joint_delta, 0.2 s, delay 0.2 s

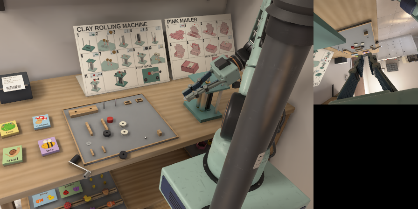R joints 49 40 3 108 40 79 21, 387 -112 167, 11 83 -55, -99 9 -7, 16. Torso joints 416. Base. Camera -280 430 698, 70 -43 -57, -47 -88 9

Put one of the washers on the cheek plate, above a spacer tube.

R637598482412618634531496 B500500500
